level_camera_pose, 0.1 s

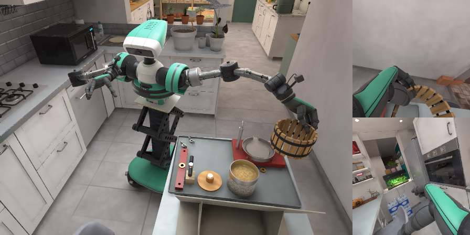R -349 512 879, 34 44 -84, -81 -32 -49, 96, tips 15 -12 123, 21 106 124, 4 106 125, -13 107 122, -28 104 102. L 504 518 622, 3 63 -77, -98 -14 -15, 2, tips 15 -39 124, 21 -56 125, 4 -56 124, -13 -55 122, -28 -55 110. Base. Camera 826, 0 59 81, 100 0 0
R413628470534544416419468451096t500500500i500500500m500500500r500500500l500500500 L626629406503563423402486485002t500500500i500500500m500500500r500500500l500500500 B500500500

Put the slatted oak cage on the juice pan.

R413628470534543416419468451096 L624629419507563423403485479000t504470485i499515493m501507497r501507497
